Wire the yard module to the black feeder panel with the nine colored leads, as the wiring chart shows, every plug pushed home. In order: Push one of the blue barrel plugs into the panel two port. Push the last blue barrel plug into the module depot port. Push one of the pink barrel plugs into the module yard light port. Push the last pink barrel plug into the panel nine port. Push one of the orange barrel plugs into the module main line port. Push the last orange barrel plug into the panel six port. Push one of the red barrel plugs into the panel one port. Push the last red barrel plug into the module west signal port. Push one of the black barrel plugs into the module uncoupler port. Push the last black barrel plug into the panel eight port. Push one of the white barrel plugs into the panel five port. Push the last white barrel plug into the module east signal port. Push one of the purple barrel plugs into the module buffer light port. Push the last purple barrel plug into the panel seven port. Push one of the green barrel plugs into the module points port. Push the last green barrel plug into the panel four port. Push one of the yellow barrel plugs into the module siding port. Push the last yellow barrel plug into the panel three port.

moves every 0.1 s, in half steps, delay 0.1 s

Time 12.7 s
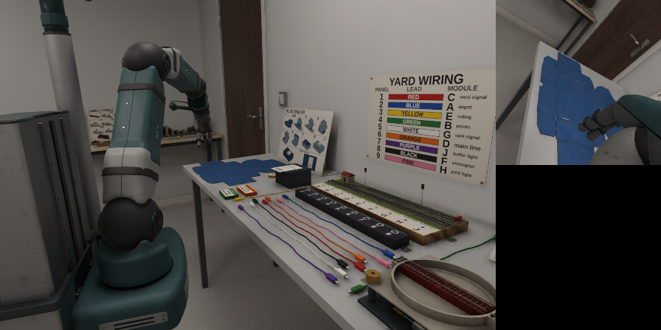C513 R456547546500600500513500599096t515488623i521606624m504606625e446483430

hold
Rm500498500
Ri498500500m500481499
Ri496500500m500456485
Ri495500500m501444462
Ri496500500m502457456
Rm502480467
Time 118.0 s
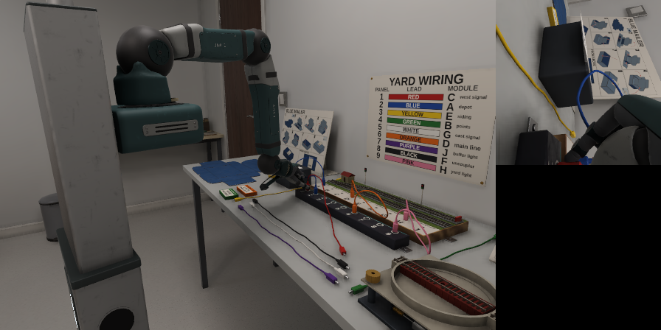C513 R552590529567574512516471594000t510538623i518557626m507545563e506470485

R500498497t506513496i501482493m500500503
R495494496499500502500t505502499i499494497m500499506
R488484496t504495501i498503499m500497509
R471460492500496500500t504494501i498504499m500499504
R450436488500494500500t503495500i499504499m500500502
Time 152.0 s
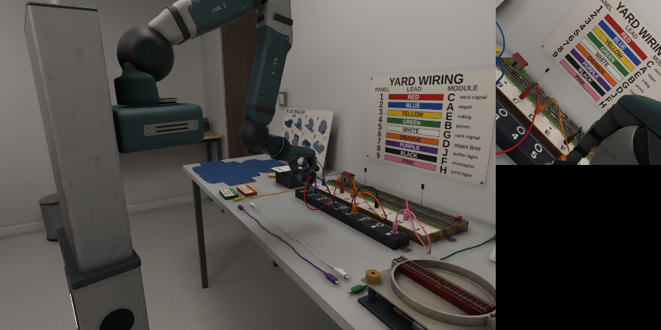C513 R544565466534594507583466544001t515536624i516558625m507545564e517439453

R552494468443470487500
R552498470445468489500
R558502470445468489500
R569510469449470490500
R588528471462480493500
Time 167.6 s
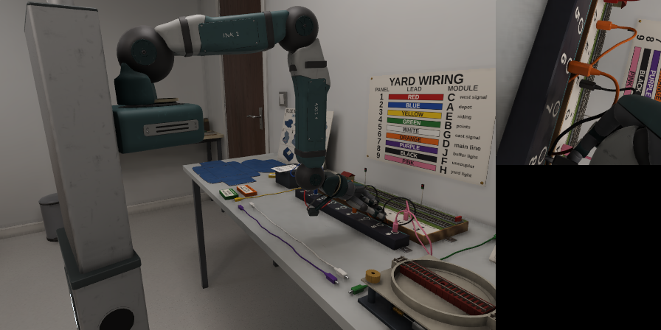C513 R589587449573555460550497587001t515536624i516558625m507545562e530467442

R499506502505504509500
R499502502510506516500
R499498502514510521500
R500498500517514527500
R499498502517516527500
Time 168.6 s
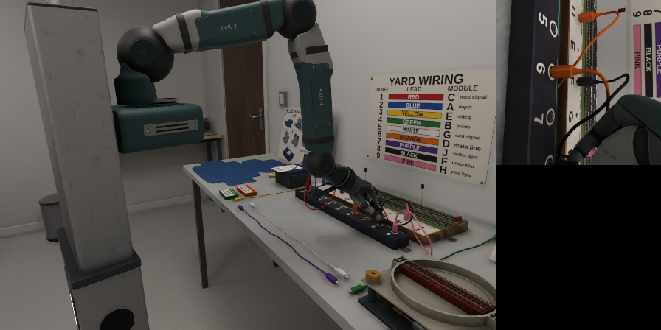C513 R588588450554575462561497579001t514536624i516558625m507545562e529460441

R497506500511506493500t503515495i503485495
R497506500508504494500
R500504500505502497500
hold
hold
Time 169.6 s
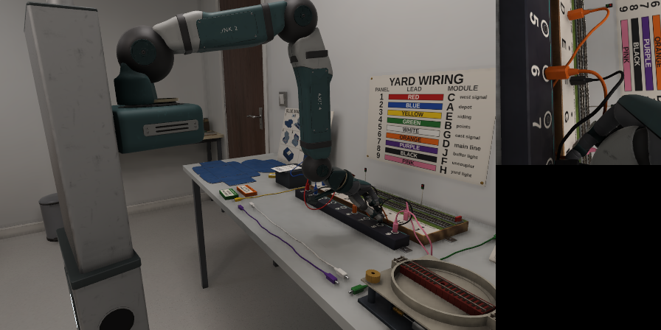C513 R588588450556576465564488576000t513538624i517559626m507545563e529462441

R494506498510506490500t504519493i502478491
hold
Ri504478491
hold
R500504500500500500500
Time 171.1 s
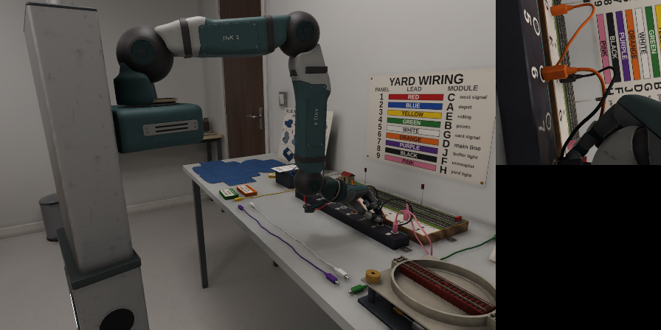C513 R587590449563572472566469569000t509540623i517559626m507545563e531470441

hold
R498508499503502500500t508518493i503476490m500500499
R498508499507502498500
R498510499505502497500t508519493
R500512500
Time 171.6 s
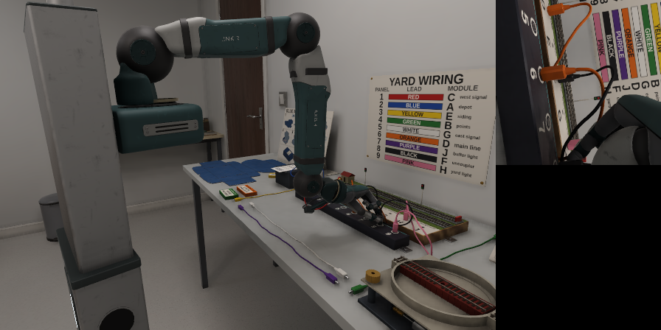C513 R587590449564572473566466567000t509540623i515559626m507545562e531471441

R500514500
R500514500
hold
hold
hold
R500504500t508517494i504477491m500500501
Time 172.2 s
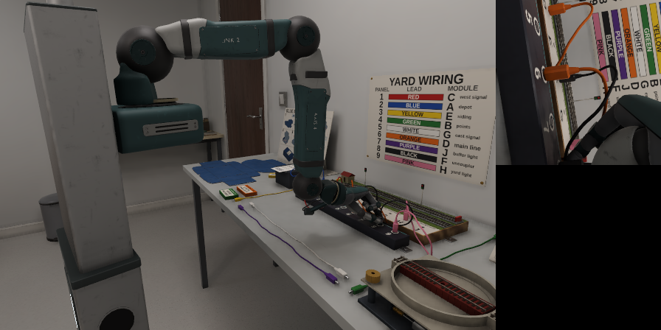C513 R587591449564572473566466567000t508540623i515559626m507545562e531472441

R500498500t507507498i502487495m500499505
R494494501t507496501i500498498m500499509
R486486504499498502500t506491502i496503499m499499510
R469462513500496500500t506492501
R451438519500494500500t504493501i499501500m500500502
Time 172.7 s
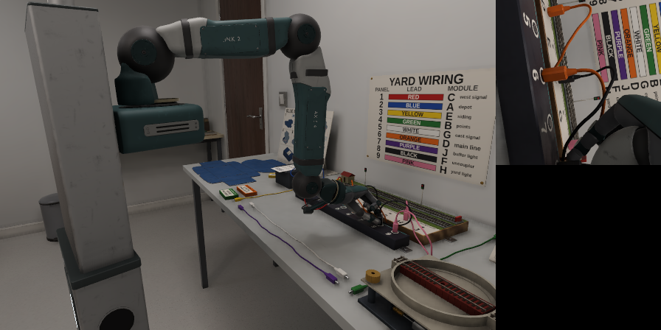C513 R586590450564572473566466567001t513536624i516561626m507544570e531470441

R437420526500492500500t501498500m500500502
R425414532502490501500t499500500m500500501
R413420537507490503500
R405430541512490507500
R398448546517490511500
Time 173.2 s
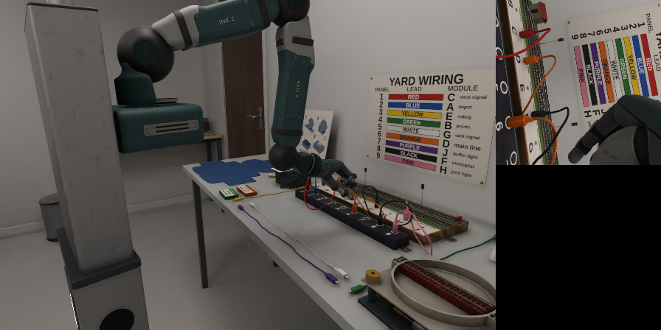C513 R568571457564574480562466571007t515531624i515562626m506544574e525451447

R393466552522492518500
R392486557528494526500
R398500559533500532500
R415518560538506539500
R432534558540514546500
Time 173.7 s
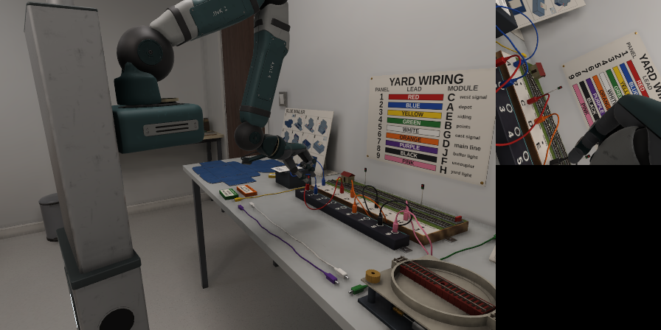C513 R541563471550587500565463566006t515531624i515562626m506544574e516441458

R443542557541520548500
R446546557538522549500
R444550560534522551500
R440554564529522550500
R437558568524516543500
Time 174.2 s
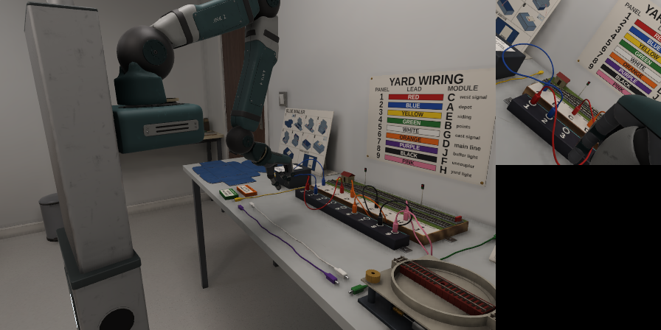C513 R523575487512595527588477542006t515531624i515562626m506544574e511446470

R436560569519510536500
R445550558511504527500
R459538544508502519500
R477520525
R491506508502500504500
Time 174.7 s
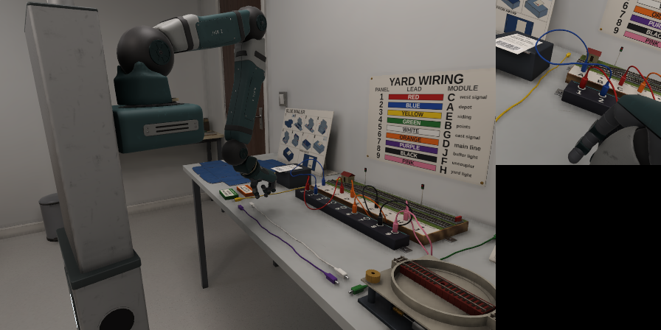C513 R508588502487590541595499532006t515531624i515562626m506544574e503457484

hold
hold
R489510517500494500500
R476522532503490500500
R470532540503488500500
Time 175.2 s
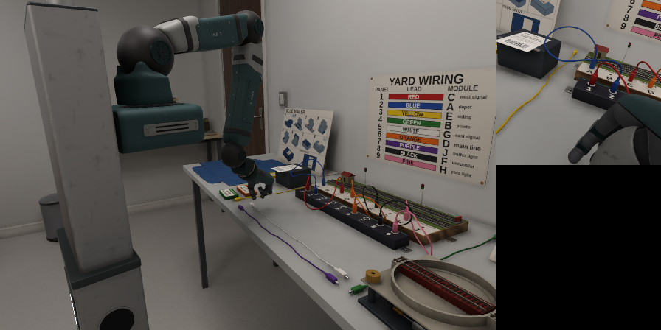C513 R506590506485590541594500534006t515531624i515562626m506544574e502458486

R473536537502490501500
R481534523502492501500
R491528508
R499516502
R500506500500500500500
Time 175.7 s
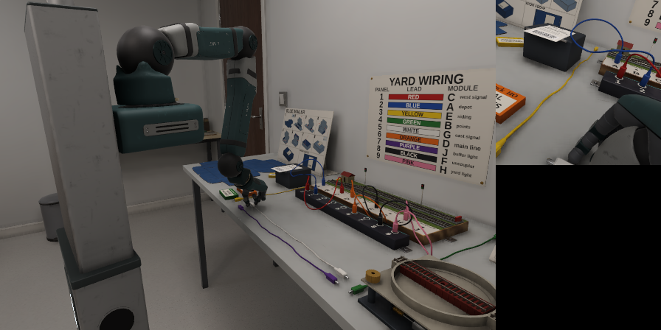C513 R501599512482589541592500540006t515531624i515562626m506544574e497467492

R501502498
hold
Rt500505500i501495500
hold
Ri500494500
Rt499501500i500498500
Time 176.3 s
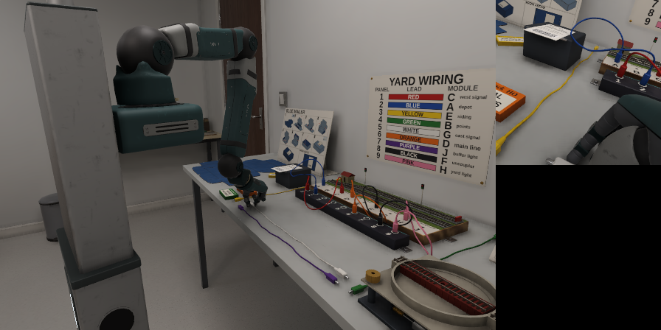C513 R501599512482589541592500540002t516534625i516559626m506544574e497467492

R502502501503502500500i500498499m500500499
R501502498510510503500
R501504496519518508500
R499506494529524508500m500500499
R499508492536526509500
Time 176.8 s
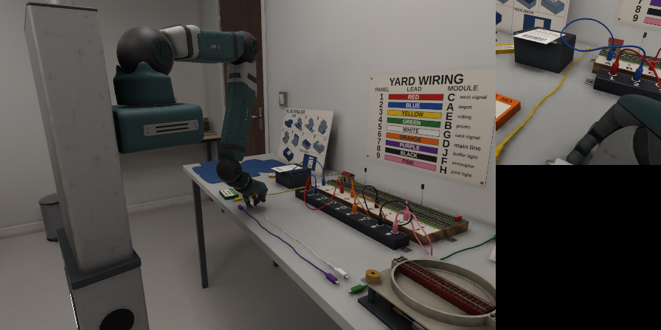C513 R501599512483584551595500532002t515534625i516558626m506544573e497470492

R499508492541526510500
R501508493542524508500
R499510494543520507500
R499508494539516506500
R499506494523510503500
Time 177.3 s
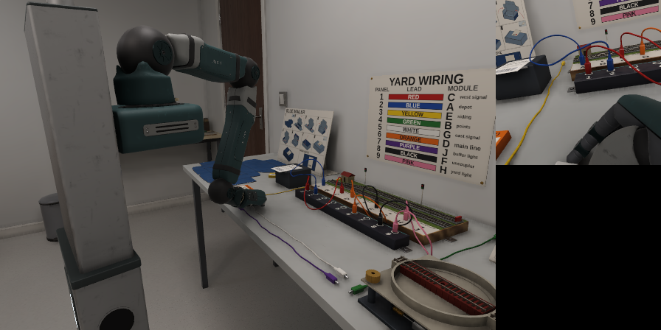C513 R501599511490562578599500513002t516534625i516558626m506544573e498488492

R501502496510504500500
hold
hold
hold
R503466500498500499500t499504498i500497499
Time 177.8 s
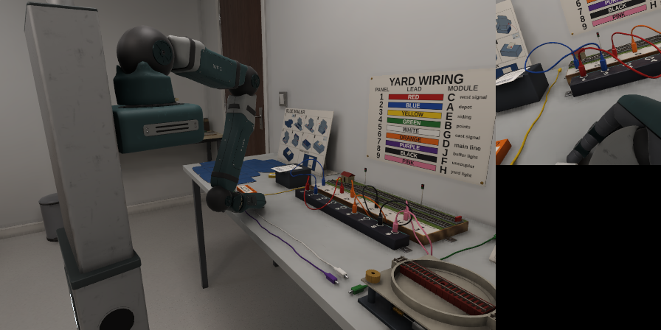C513 R500600511492553584600500509002t516534625i516558625m506544573e498494491

R509430495494500495500t499508497i501494498m500500498
R534418481480498481500t500509497i501492498m500500497
R556424466465496467500t501509497i502491497m500500497
R571432457458494460500m500500497
R575438455455492461500t501506498i501494498m500500497
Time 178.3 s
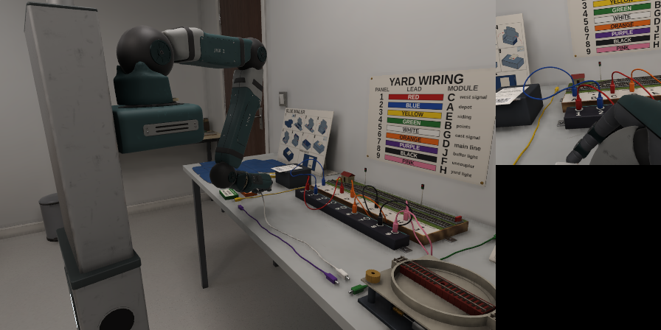C513 R509583505501568573598486513001t515535624i516557625m506544570e503475488

R572442456451490462500t501507498m500500497
R570444459449486464500t501508498i501493498m500500497
R563450464450482467500t501509498i501492498m500500497
R555458467450478470500i501492497m500500497
R547466474449476471500m500500497
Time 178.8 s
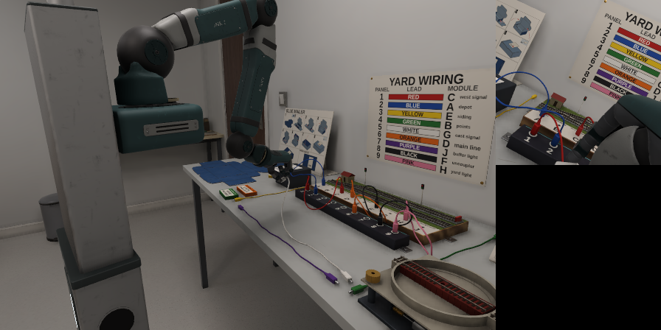C513 R526571495518589543588466533001t516535624i516558626m506544566e510449474

R539472480450472472500t501507498i501493498m500501498
R530480486452470474500t500504499i500496499
R523486488453468475500i500497499m500500502
R516490493453464475500t500503499m500499503
R511494496455462476500m500499503
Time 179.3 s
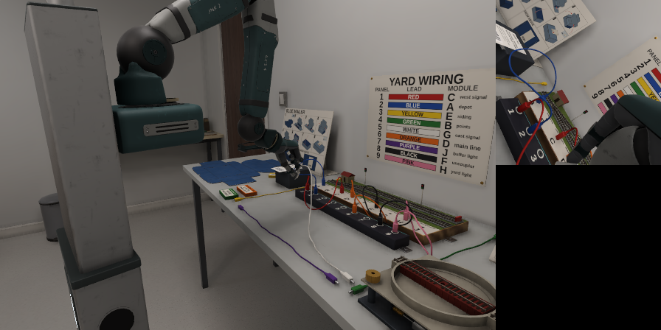C513 R536565488535593509566469568002t516535624i516558626m506545564e508436466

R507498498455462476500m500499502
R513504497456462477500
R537514496458468479500
R566526495464476481500
R592536495476492488500t501504499m500500501
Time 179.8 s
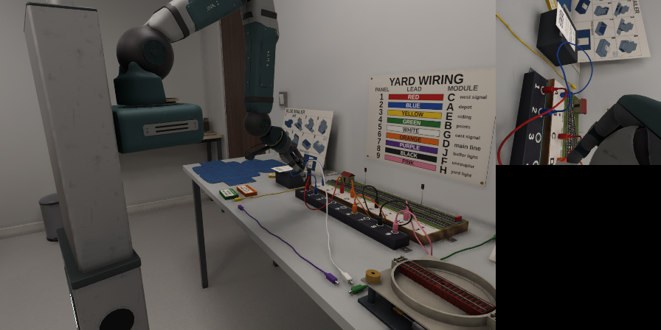C513 R542565487555582487534491593001t516534624i516558625m506544567e506433465

R607542495490506497500t501505499i501495499
R607548495497512500500t501506498i501494498m500501499
R596552496500512500500t500507498i501493498m500501498
R561554498t500508498i501492498m500500497
R524552499t500509497i501492497m500500497
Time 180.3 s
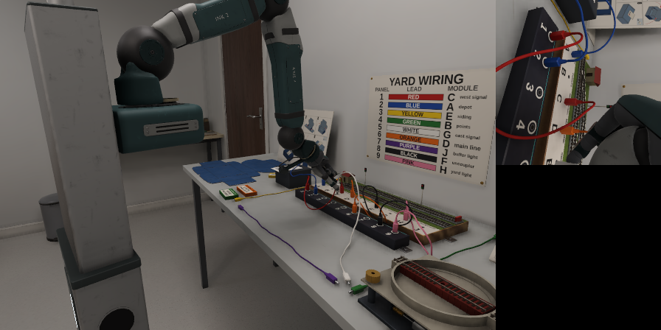C513 R569578485558578477536501593001t516535624i516558625m506544566e516446462

R503534500m500501498
Rt500507498i501493498m500501498
Rt500504499i500496499m500501500
Rt500503499i500497499m500499502
R500500500m500499503
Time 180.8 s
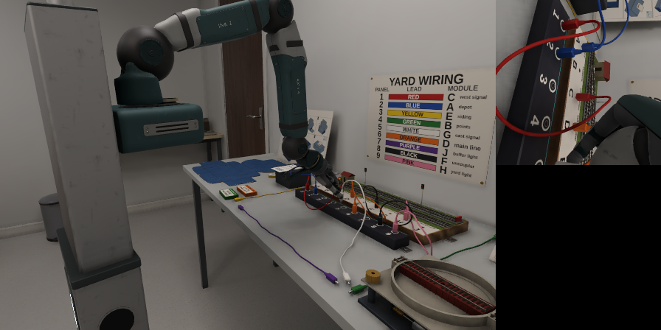C513 R571584485558578477537500593002t516535624i516558626m507545563e519453462

R500502500501500498500m500499503
R505506497505502494500
R509510495508504491500
R507514495506504492500
R503514497504502495500
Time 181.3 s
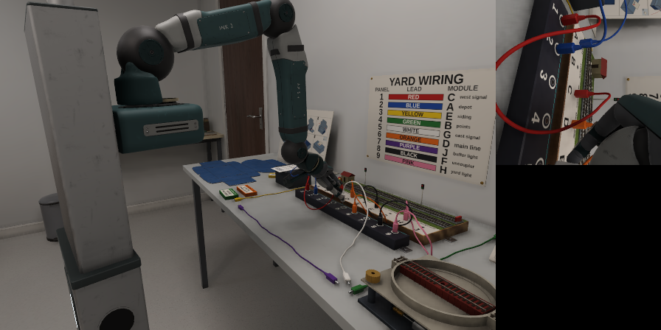C513 R572585484561576478538496592001t516535624i516558625m507544567e520456462

R500512500
R500510500
R500508500
R500506500
hold
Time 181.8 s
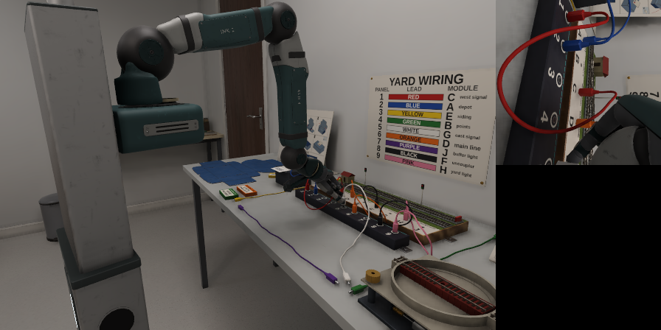C513 R572588484562575479539494592001t515535624i516558625m507544567e521459462

R499504502t501504499i501495499m500500501
Rt501505499
R500502500t501506499i501493498m500500499
hold
R500502500501500498500t502509498i502490497m500500497
